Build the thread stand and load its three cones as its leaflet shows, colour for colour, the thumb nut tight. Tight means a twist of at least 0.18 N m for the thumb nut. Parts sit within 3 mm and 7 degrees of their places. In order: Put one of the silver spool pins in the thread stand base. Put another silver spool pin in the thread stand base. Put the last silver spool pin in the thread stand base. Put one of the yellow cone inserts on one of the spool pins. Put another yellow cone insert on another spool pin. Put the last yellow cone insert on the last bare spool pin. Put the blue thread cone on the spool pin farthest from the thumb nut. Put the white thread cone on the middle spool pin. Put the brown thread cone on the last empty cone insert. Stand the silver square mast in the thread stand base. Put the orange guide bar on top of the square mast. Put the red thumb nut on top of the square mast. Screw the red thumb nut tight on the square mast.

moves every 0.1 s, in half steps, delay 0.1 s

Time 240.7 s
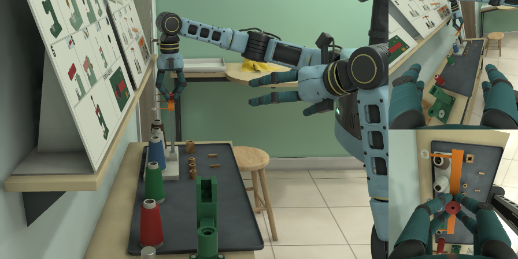C519 R477589608500600500599500511001t519492632i519509632m481512631r481487631e547556629 L542555470448542574585529543112t519566631i519434631m481434631r481566631e587605419

R503500501500622500500t500507496i500488494m500485494r500513495
R504498501500640500500t500509495i500486493m500483492r500515493
R504496501500646500500i500486493r500515493
R504496499500648500500t499509496m500485493r500514494e499496498
R502496499500650500500
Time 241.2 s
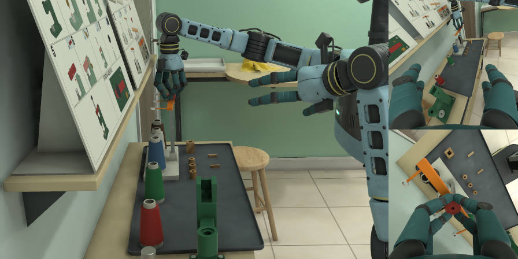C519 R477589608500600500573500431000t519494630i519507630m481508630r481491630e547556629 L542555470448543574585529543112t519566631i519434631m481434631r481566631e586605419

R502496499500650500500
R503496501500650500500
R504498501500650500500e499498498
R504498501500650500500
R504498501500650500500
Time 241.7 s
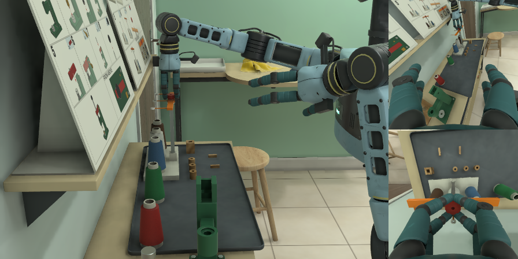C519 R477589608500600500492500400000t519494630i519507630m481508630r481491630e547555629 L542555470448542574585529543112t519566631i519434631m481434631r481566631e587605419

R502498499498650501500
R502498499498650501500e499498498
R503498501500650500500
R503496501500650500500
R504496501500648500500
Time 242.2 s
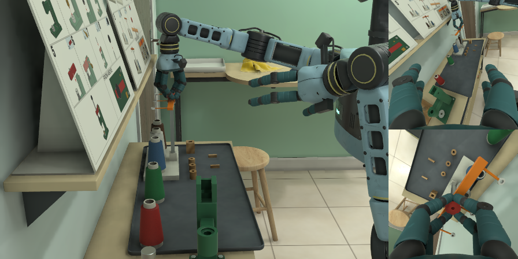C519 R477589608500600500408500462000t519494630i519507630m481508630r481491630e547555629 L542555470448542574585529543112t519566631i519434631m481434631r481566631e587605419

R504498499500642500500
R504498499500606500500e499498496
hold
R503496501
hold
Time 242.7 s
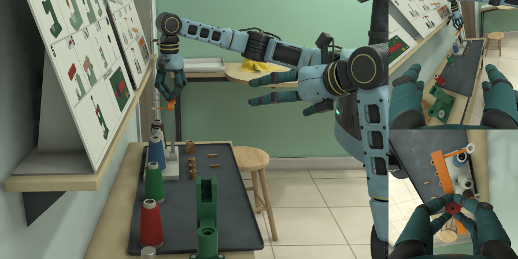C519 R477589608500600500403500525000t519494630i519507630m481508630r481491630e547555629 L542555470448543574585529543112t519566631i519434631m481434631r481566631e586605419

hold
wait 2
Rt499504498i500492496m500491496r500508496
Rt499495500i500503499m500502499r500499499
Rt499489501i500510501m500509501r500492501
Rt500489501i500512501m500510501r500492501
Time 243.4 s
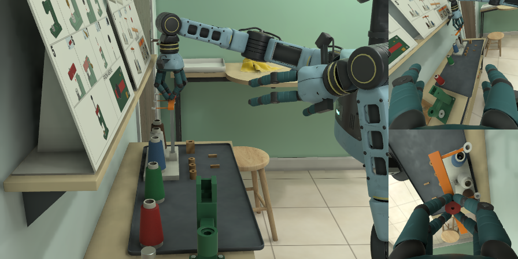C519 R477589608500600500404500526001t519491630i519508630m481510630r481489630e548555629 L542555470448543574585529543112t519566631i519434631m481434631r481566631e586605419

Rt500490501i500511502m500510501r500492502
Rt500496500i500505501m500505500r500496501
Rt500500499i500501500m500501500r500499500
R502500499500494500500t500502500
R502500499500456500500m500499500
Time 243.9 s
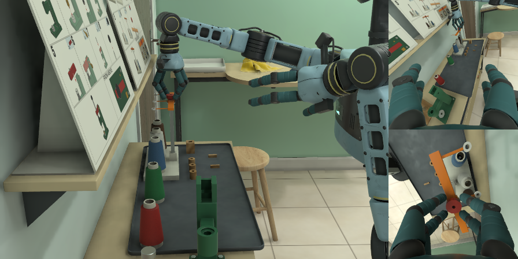C519 R477589608500600500403500526021t519481631i519519631m481519631r481482631e547555629 L542555470448542574585529543112t519566631i519434631m481434631r481566631e586605419

R504500499500414500500
R504500501498378501500
R503500501498360501500e500498500
R503498501498354501500
R503498501500352500500
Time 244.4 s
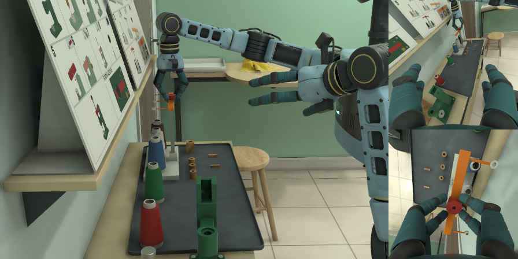C519 R477589608500600499406500465020t519482631i519518631m481518631r481482631e547555629 L542555470448542574585529543112t519566631i519434631m481434631r481566631e586605419

R502498499501352502500
R502498499501350502500
R502498499500350500500e498498494
R503500501500350500500
R503500501500350500500
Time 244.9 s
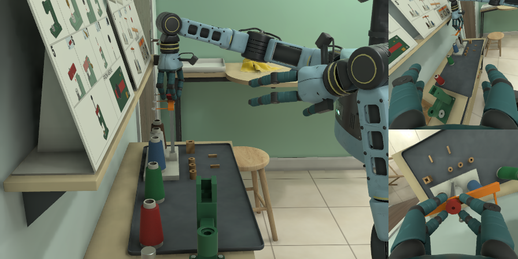C519 R477589608500600500478500402020t519482631i519518631m481518631r481482631e547555629 L542555470448543574585529543112t519566631i519434631m481434631r481566631e587605419

R502498499500350500500
R502498499501350502500e499496498
R502498499501352502500
R504498501501352502500
R504500501500352500500
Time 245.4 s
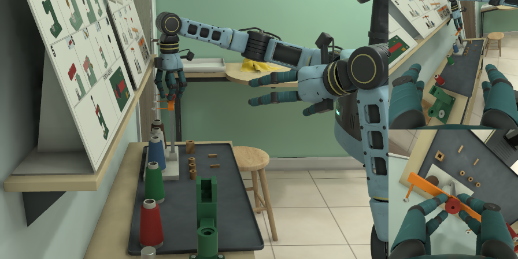C519 R477589608500600500570500428020t519482631i519518631m481518631r481482631e547555629 L542555470448542574585529543112t519566631i519434631m481434631r481566631e586605418

R503500501500350500500
R502500499500358500500e499498498
R502498499500394500500
hold
R503498501500472500500
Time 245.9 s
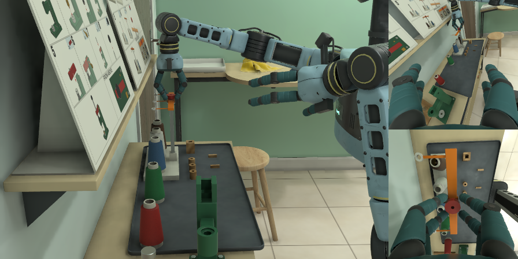C519 R477589608501600500600499509020t519482631i519518631m481518631r481482631e547555629 L542555470448542574585529543112t519566631i519434631m481434631r481566631e586605419

hold
hold
hold
hold
Rt500505500i500495500m500495500r500505500
hold
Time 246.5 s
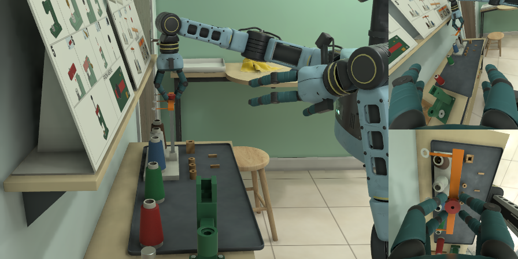C519 R477589608501600500599499517020t519482631i519518631m481518631r481482631e547555629 L542555470448542574585529543112t519566631i519434631m481434631r481566631e587605419

Rt500505500m500495500r500505500
Rt500505500i500495500m500495500r500505500
Rt500505500i500495500m500495500r500505500
Rt500505500m500495500r500505500
R502500499501508502500t500500499i500495500m500499500r500505500
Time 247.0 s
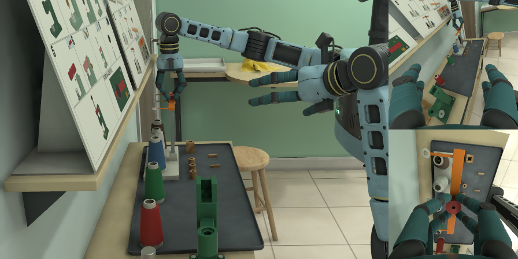C519 R477589608501600500599499517005t519490632i519511631m481512632r481489631e547555629 L542555470448542574585529543112t519566631i519434631m481434631r481566631e587605419

R502500499501544502500i500495500r500506500
R503500501500586500500i500494499m500500499r500506499
R503500501500622500500t500503499i500496498m500495498r500504498
R503500501500640500500t500507498i500492496m500488496r500509496e499498498
R503500501500646500500t500511496i500486493m500482492r500514492
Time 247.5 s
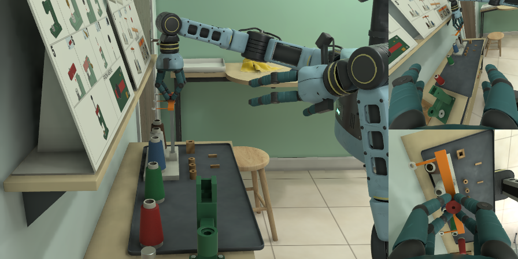C519 R477589608500600500596500473003t519490631i519509632m481511631r481492632e547555629 L542555470448542574585529543112t519566631i519434631m481434631r481566631e587605419

R504498501500648500500t500511495i500484492m500483492r500516491
R504498499500650500500m500484492r500516492
R502498499500650500500t499508496
R502496499500650500500e498494494
R503496501500650500500
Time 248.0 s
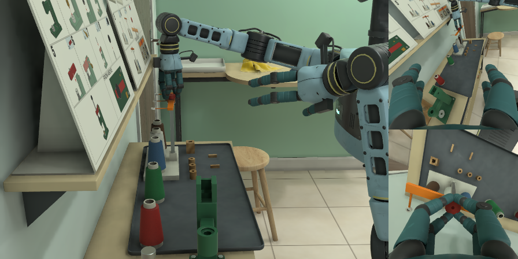C519 R477589608500600500531500405000t519495629i519506630m481507630r481494631e547556629 L542555470448543574585529543112t519566631i519434631m481434631r481566631e587605419

R504496501500650500500
R504496501500650500500
R504498501500650500500
R504498501500650500500e499498498
R504498499500650500500
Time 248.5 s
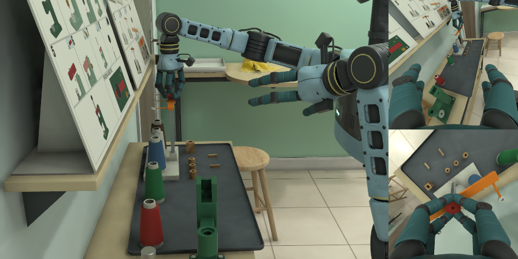C519 R477589608500600500437500422000t519495629i519506630m481507630r481494631e548555629 L542555470448543574585529543112t519566631i519434631m481434631r481566631e586605419

R502496499500650500500
R502498499498650501500
R503498501498642501500
R504498501500606500500e499496498
R504496501500562500500
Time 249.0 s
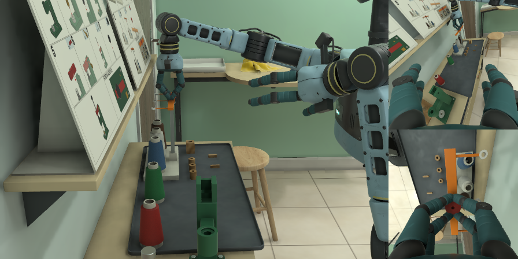C519 R477589608500600500400500508000t519495629i519506630m481507630r481494631e547556629 L542555470448543574585529543112t519566631i519434631m481434631r481566631e586605419

hold
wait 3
Rm500486493
Rt499502499i500493496m500492496r500509495
Rt499494501i500504499m500502499r500497499
Rt499488502i500511501m500510501r500489500
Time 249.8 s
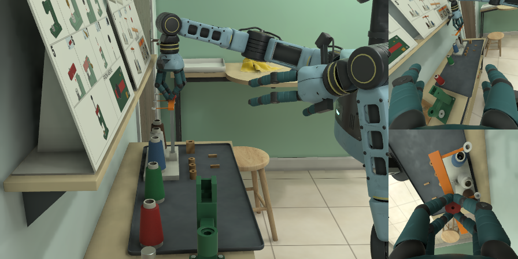C519 R477589608500600500404500527000t519494629i519506630m481507630r481493631e548555629 L542555470448543574585529543112t519566631i519434631m481434631r481566631e586605419

Rt499488502i500512502m500511501r500489501
Rt499489502i500512502m500510501r500490501
Rt499493501i500506501m500504500r500493500
Rt500498500i500502500r500497500
R502500499500494500500t500502500i500499500r500501500
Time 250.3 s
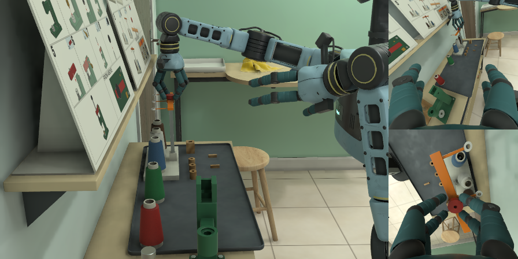C519 R477589608500600500404500527023t518480631i519519631m481519631r481481631e548555629 L542555470448542574585529543112t519566631i519434631m481434631r481566631e586605419

R500500500500456500500
R502500499500414500500
R503500501500378500500
R503500501500360500500
R503500501500354500500e499498498
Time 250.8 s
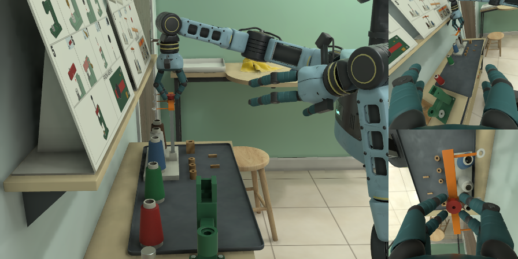C519 R477589608500600500400500493020t518482631i519518631m481518631r481482631e547555629 L542555470448542574585529543112t519566631i519434631m481434631r481566631e586605419

R502500499500352500500
R502498499500352500500
R502498499500350500500
R503498501500350500500
R503500501498350501500e499498498
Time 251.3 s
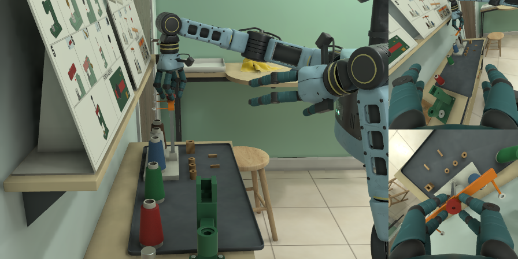C519 R477589608500600500450500413020t518482631i519518631m481518631r481482631e547555629 L542555470448542574585529543112t519566631i519434631m481434631r481566631e586605419

R503500501500350500500
R503498501500350500500
R502498499501350502500
R504498499500352500500
R504500499500352500500e499496498
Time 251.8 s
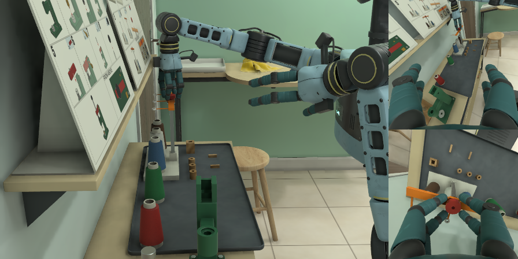C519 R477589608500600500546500411020t518482631i519518631m481518631r481482631e547555628 L542555470448543574585529543112t519566631i519434631m481434631r481566631e586605418

R503500501500350500500
R503498501498350501500
R503498501498358501500
R503500501501394502500
R502500499501438502500
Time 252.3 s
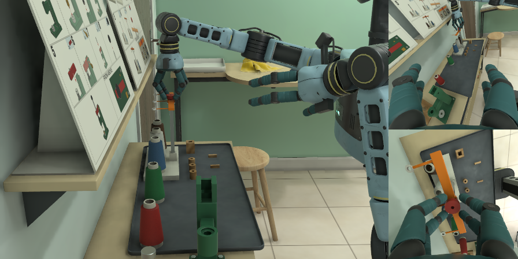C519 R477589608501600499599499489020t518482631i519518631m481518631r481482631e547555629 L542555470448542574585529543112t519566631i519434631m481434631r481566631e586605419

hold
hold
hold
hold
R503498501t500506500i500494500m500496500r500505500
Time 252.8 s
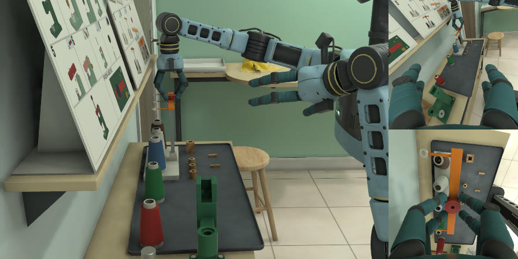C519 R477589608500600500599500516020t518482631i519518631m481518631r481482631e547556629 L542555470448542574585529543112t519566631i519434631m481434631r481566631e586605419

hold
Rt500506500i500494500m500496501r500505500
Rt500506500i500494500m500496501r500505500
Rt500506500i500494500m500495500r500505500
Rt500506500i500494500m500494500r500505500
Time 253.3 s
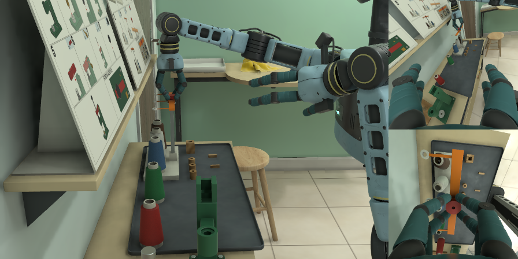C519 R477589608500600500599500516005t518490632i519511632m481514632r481488631e547556629 L542555470448542574585529543112t519566631i519434631m481434631r481566631e586605419

Rt500503498i500496498m500495498r500504498
Rt500506496i500490495m500489495r500510495
Rt500509495i500485492m500484492r500516492
Rt500509495i500485492m500484492r500517492
R504498501500506500500t500505497i500491495m500490495r500511495
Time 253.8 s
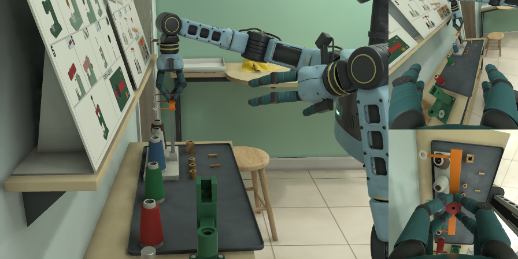C519 R477589608500600500599500516000t519494630i519507630m481510631r481490631e547556629 L542555470448543574585529543112t519566631i519434631m481434631r481566631e586605419

R504498499500544500500t500505498
R504498499500586500500e499494498
R502498499500622500500i500491496m500490496
R503498501500640500500i500489495m500488495r500511495
R503498501500646500500t499507497i500488494m500487494r500513494
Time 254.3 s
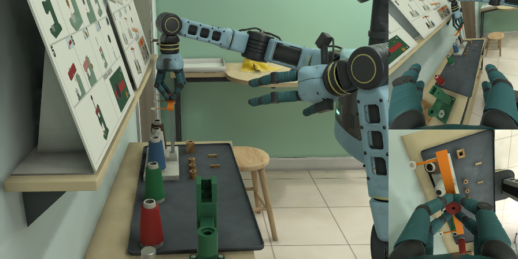C519 R477589608500600500593500464000t519494630i519507630m481510630r481491630e548555629 L542555470448542574585529543112t519566631i519434631m481434631r481566631e586605419

R503498501500648500500t499508496i500486493m500485493r500514493
R502498499500650500500e499496496
R502498499500650500500
R504496499500650500500
R504496499500650500500
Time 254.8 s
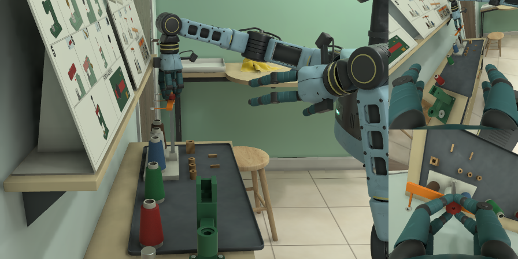C519 R477589608500600500521500402000t519494630i519506630m481510630r481491630e548555629 L542555470448543574585529543112t519566631i519434631m481434631r481566631e586605419

R504496501500650500500
R503496501500650500500e499498496
R503496501498650501500
R503496501498650501500
R504498499498650501500
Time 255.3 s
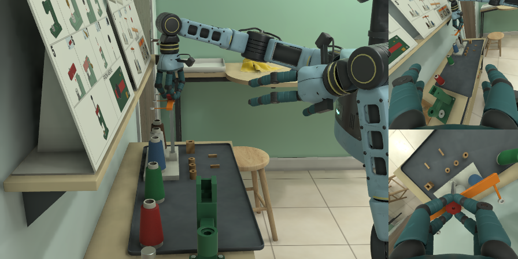C519 R477589608500600500430500429000t519494630i519506630m481510630r481491630e548555629 L542555470448543574585529543112t519566631i519434631m481434631r481566631e586605419

R504498499500650500500e499496496
R504498499500650500500
R503496501500642500500
R503498501500606500500
hold
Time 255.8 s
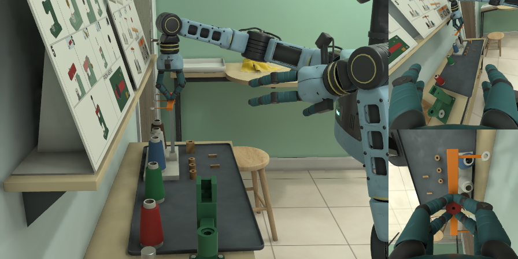C519 R477589608500600500400500508000t519494630i519506630m481510630r481491630e548555629 L542555470448543574585529543112t519566631i519434631m481434631r481566631e586605418

hold
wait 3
Rm500486494
Rt500503498i500493496m500491496r500508496
Rt500494500i500503499m500501499r500499499
Rt500489501i500511501m500508501r500492501
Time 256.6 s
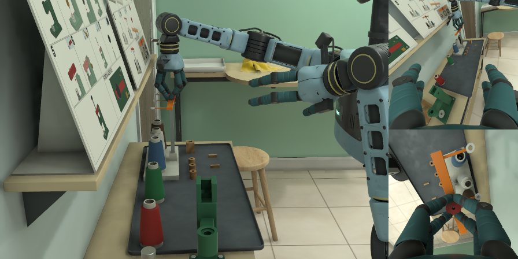C519 R477589608500600500404500527000t519494630i519506630m481510630r481491630e548555629 L542555470448542574585529543112t519566631i519434631m481434631r481566631e586605418

Rt500488502i500512502m500508501r500492501
Ri500511501m500508501r500492501
Rt500497501i500505501m500504501r500496501
Ri500501500m500501500r500499500
R503498501500494500500
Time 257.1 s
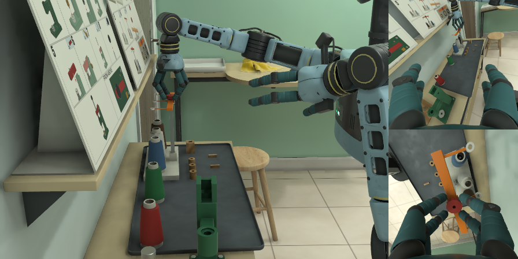C519 R477589608500600500404500527021t519481631i519519631m481519631r481482631e548555629 L542555470448542574585529543112t519566631i519434631m481434631r481566631e586605418

R503498501500456500500
R502498499500414500500
R502500499500378500500e499496498
R502500499500360500500
R503498501500354500500
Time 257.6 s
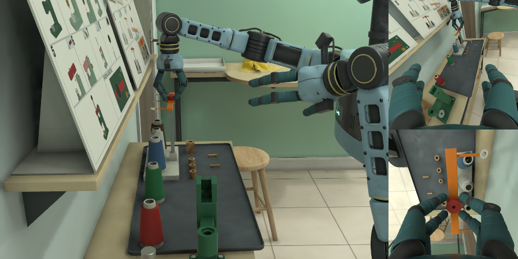C519 R477589608500600500400500493021t519482632i519519631m481518631r481482631e547555629 L542555470448542574585529543112t519566631i519434631m481434631r481566631e586605419

R503498501500352500500
R503498501500352500500
R502500499500350500500
R502500499500350500500e499496496
R504500499500350500500
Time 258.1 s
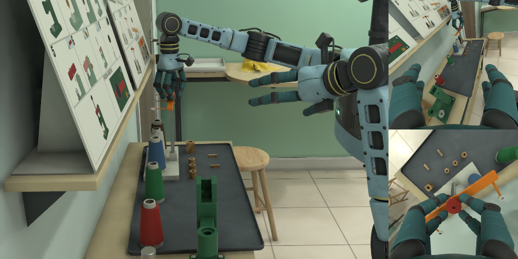C519 R477589608500600500450500413021t519482632i519519631m481518631r481482631e547556629 L542555470448542574585529543112t519566631i519434631m481434631r481566631e587605419

R504498501500350500500
R503498501500350500500
R503498501500350500500
R502498499500352500500e499498496
R502498499500352500500
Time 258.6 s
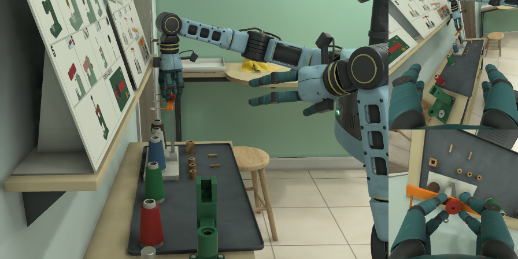C519 R477589608500600500555500416021t519482632i519519631m481518631r481482631e547555629 L542555470448542574585529543112t519566631i519434631m481434631r481566631e586605419

R502498499500352500500
R503498501498350501500
R503500501498358501500
R503500501499394503500e501498502
R503500501501438502500
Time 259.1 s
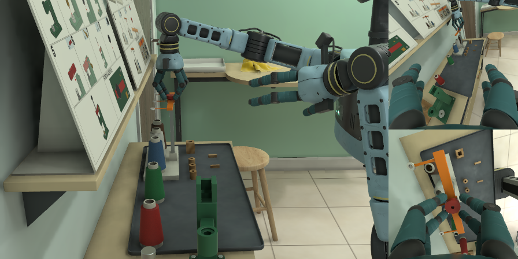C519 R477589608501600500599499489021t519482632i519519631m481518631r481482631e547556628 L542555470448542574585529543112t519566631i519434631m481434631r481566631e586605419

hold
hold
hold
hold
Rt500506500i500495500m500495500r500505500
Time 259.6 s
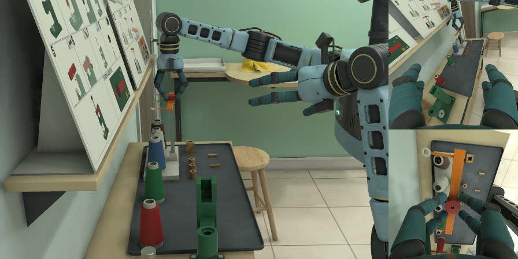C519 R477589608500600500599500516021t519482632i519519631m481518631r481482631e548555629 L542555470448542574585529543112t519566631i519434631m481434631r481566631e586605419

hold
Rt500506499i500495500m500495500r500505500
Rt500506499i500495500m500495500r500505500
Rt500506500i500495500m500495500r500505500
Ri500495500m500495500r500505500
